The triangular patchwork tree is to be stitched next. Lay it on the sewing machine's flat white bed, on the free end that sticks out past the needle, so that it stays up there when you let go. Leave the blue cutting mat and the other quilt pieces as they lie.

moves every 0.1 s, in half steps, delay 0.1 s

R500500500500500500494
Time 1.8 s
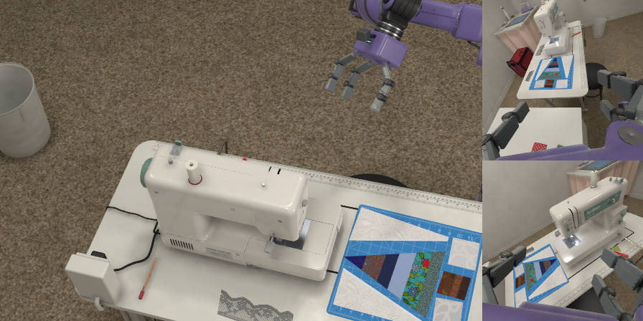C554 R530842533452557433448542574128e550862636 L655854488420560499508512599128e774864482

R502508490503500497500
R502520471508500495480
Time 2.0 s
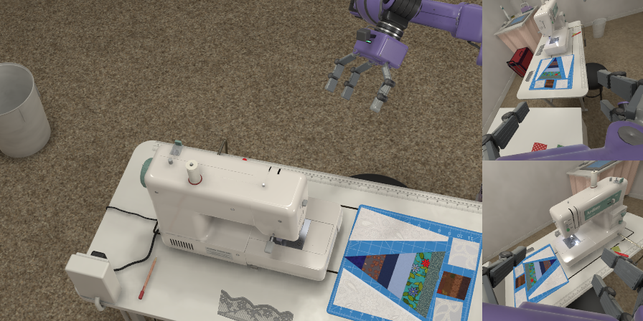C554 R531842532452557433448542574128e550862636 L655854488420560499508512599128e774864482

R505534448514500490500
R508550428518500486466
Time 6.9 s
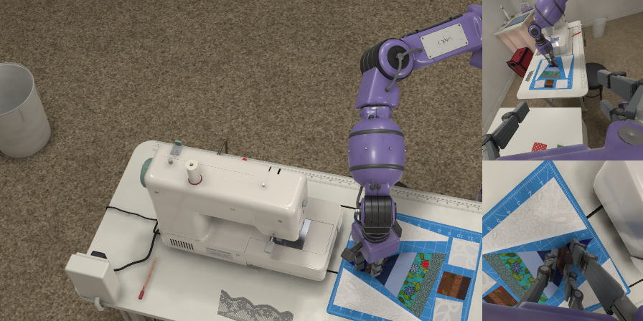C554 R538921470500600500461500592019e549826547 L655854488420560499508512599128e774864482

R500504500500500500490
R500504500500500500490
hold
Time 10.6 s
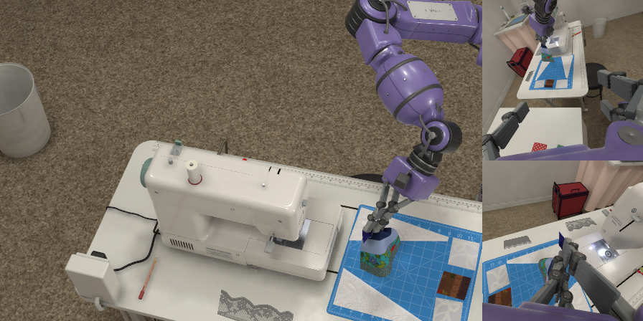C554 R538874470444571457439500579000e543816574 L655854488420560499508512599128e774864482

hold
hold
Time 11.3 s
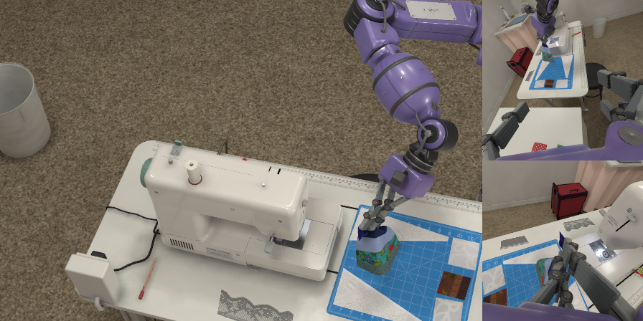C554 R535875473443570457439500579000e541818577 L655854488420560499508512599128e774864482

R447528555496500505500
R450534558496500505500
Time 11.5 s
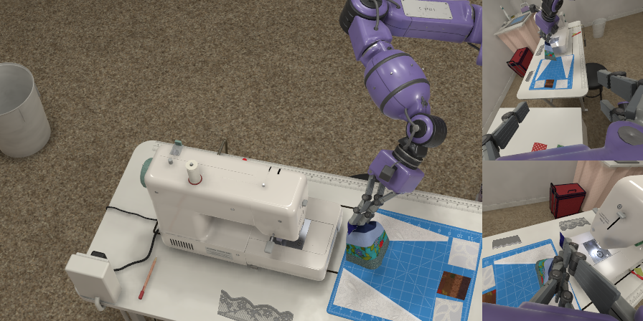C554 R531876476443570456439500579000e539823584 L655854488420560499508512599128e774864482

R452540559498500506500e493544574
R454544560498500506500e498542572
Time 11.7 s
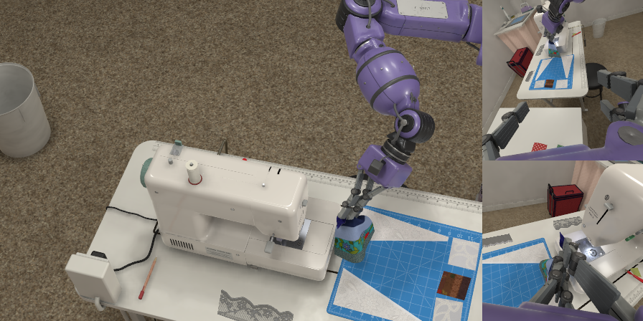C554 R524881484442568455439500579000e537829593 L655854488420560499508512599128e774864482

R453544557496502505500e502542567
R453540551497500503500e506540564
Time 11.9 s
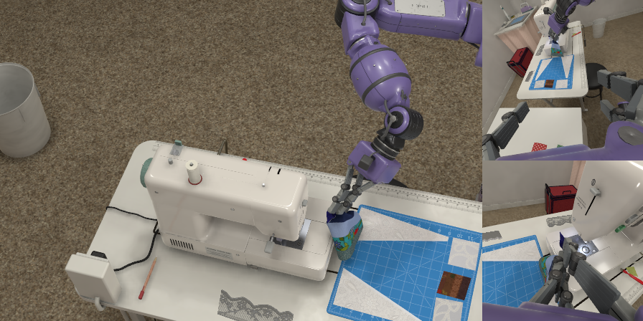C554 R519885491440566454439499579000e537834600 L655854488420560499508512599128e774864482

R451536545499500502500e507532554
R447528538e508522546
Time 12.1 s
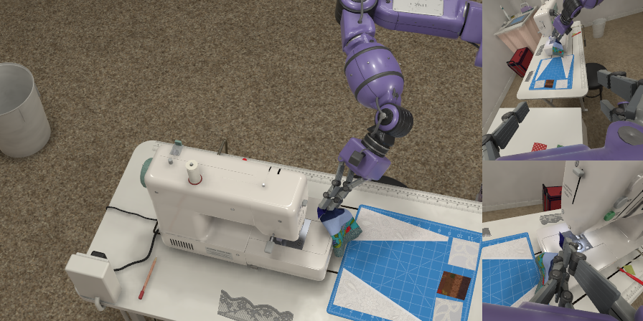C554 R513890496439565453439500579000e538838608 L655854488420560499508512599128e774864482

R446520529
R448514523
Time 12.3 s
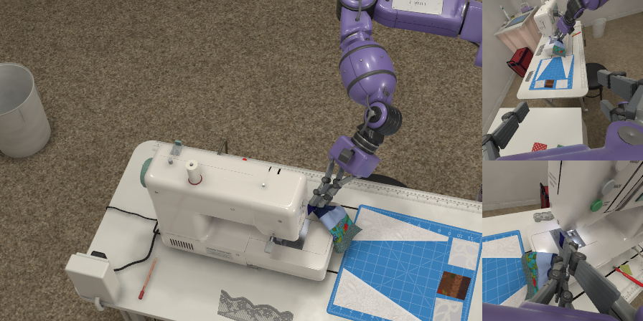C554 R508893501439564453439500579000e539841612 L655854488420560499508512599128e774864482

R456506515
R461504513
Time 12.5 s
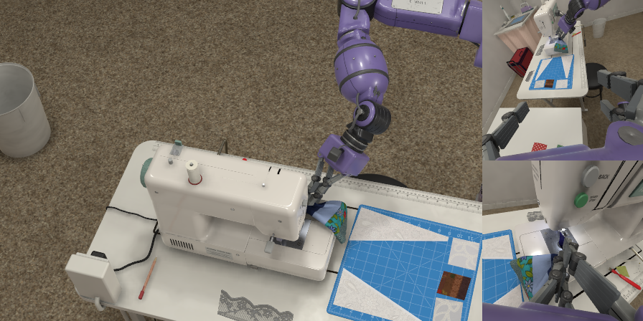C554 R502895503439564453439500579000e539842615 L655854488420560499508512599128e774864482

R469502508
R478500507
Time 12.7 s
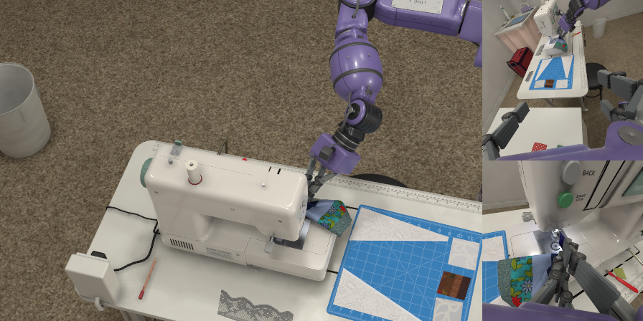C554 R497895505439564454439500579000e540843616 L655854488420560499508512599128e774864482

R488500504
hold
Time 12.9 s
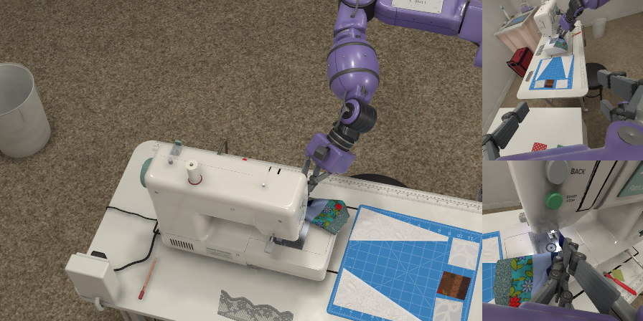C554 R495895505439564453439500579000e540843617 L655854488420560499508512599128e774864482

hold
hold
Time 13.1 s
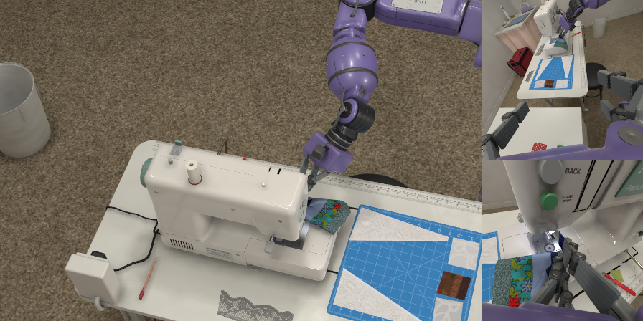C554 R494895505439564454439500579000e540843617 L655854488420560499508512599128e774864482

hold
R497500501500500500538
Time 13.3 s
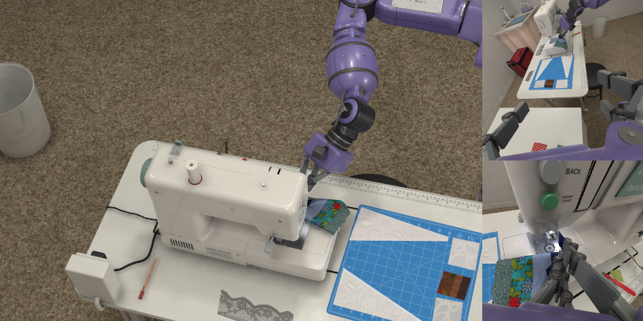C554 R494895505439564454439500579000e540843617 L655854488420560499508512599128e774864482

R493500502
R492500505
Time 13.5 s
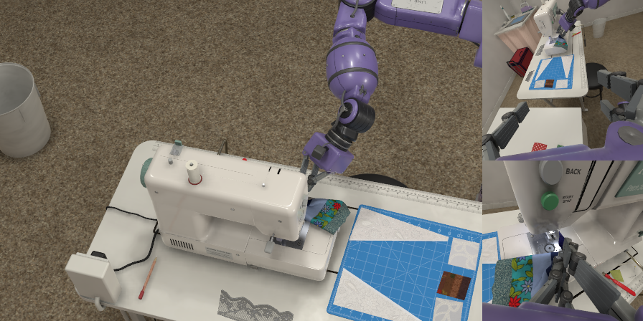C554 R494895505439564454439500579000e540843617 L655854488420560499508512599128e774864482

R492500505
R493498506
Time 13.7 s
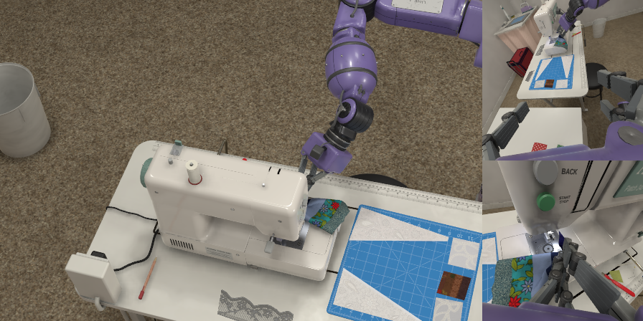C554 R493895506439564454439500579000e540843617 L655854488420560499508512599128e774864482

R497494507
R503486514
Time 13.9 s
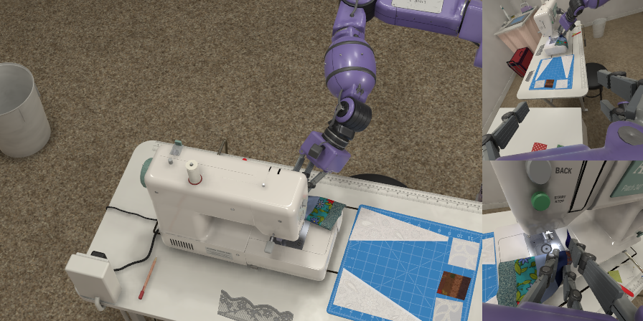C554 R492895506439564454439500579025e540844618 L655854488420560499508512599128e774864482

R507476520500500500505
R515468529
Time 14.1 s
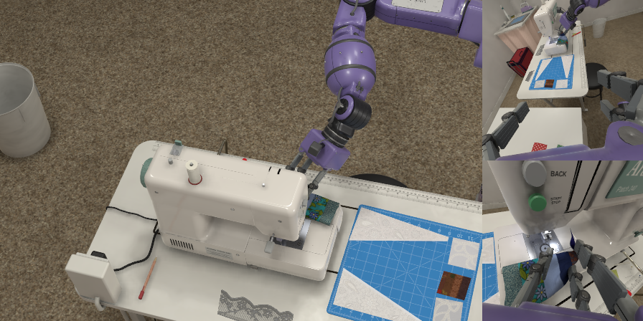C554 R493894508439564454439500579038e541844620 L655854488420560499508512599128e774864482

R523460534500500500530
R531452542
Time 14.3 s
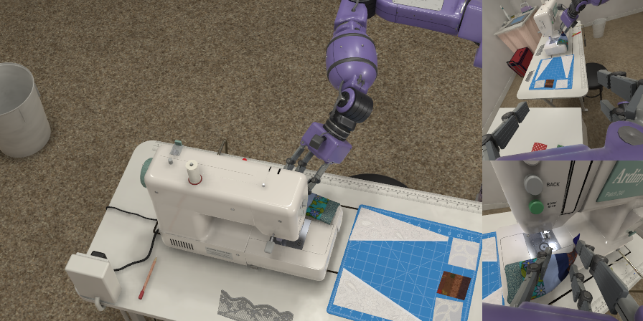C554 R494890511439564453439500579043e542845623 L655854488420560499508512599128e774864482

R539448545501500498540
R543448544503500497536
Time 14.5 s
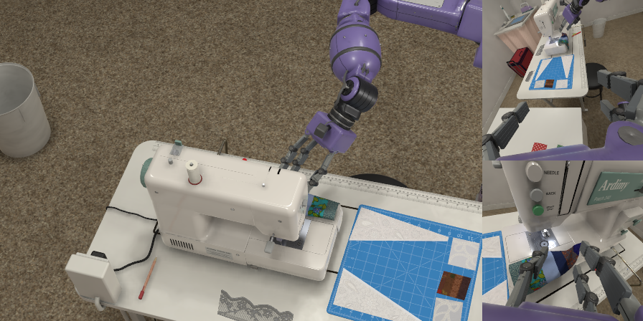C554 R497887514439564453439500579059e544847628 L655854488420560499508512599128e774864482

R544454542503500497532
R540462535
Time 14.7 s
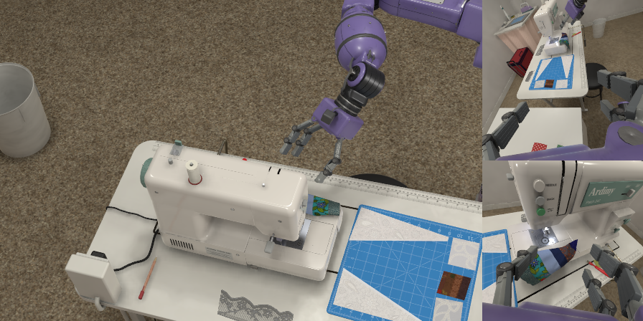C554 R501881519440565454439500579097e546848632 L655854488420560499508512599128e774864482

R533472525501500498517
R525480518
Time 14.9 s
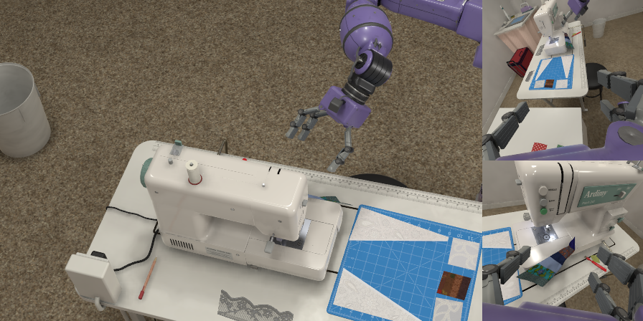C554 R507875525440566454439500579119e548848636 L655854488420560499508512599128e774864482

R519486512
R511494506
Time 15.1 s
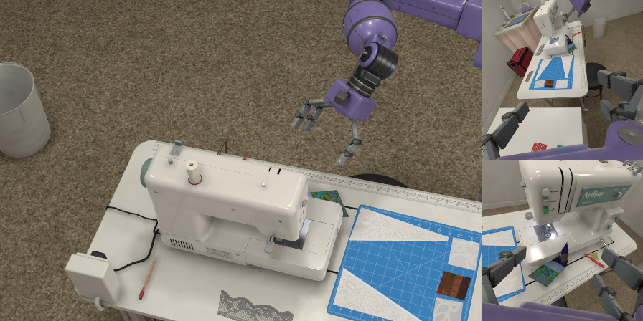C554 R510873527441566454439500579128e549849637 L655854488420560499508512599128e774864482

hold
R500500500
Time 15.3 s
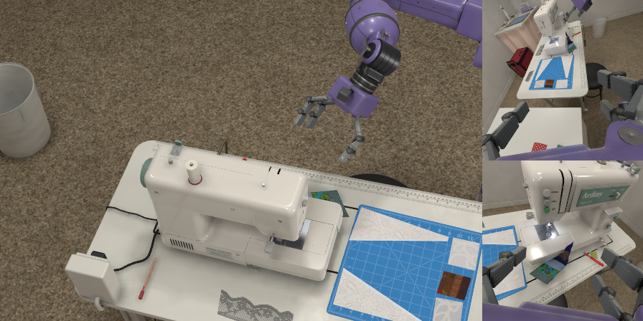C554 R511872528441566454439500579128e550849638 L655854488420560499508512599128e774864482

hold
R500502500501502496462
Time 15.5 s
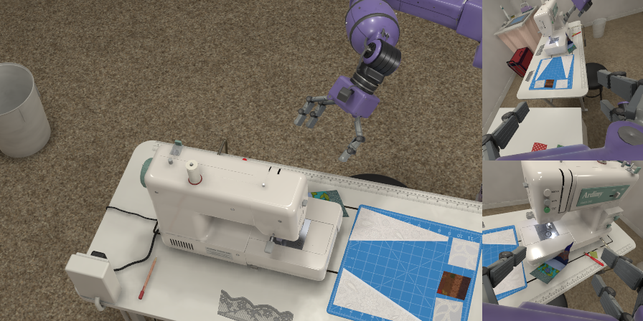C554 R511872528441566454439500579128e550849638 L655854488420560499508512599128e774864482

R497516501504508489500
R496530500507514481460
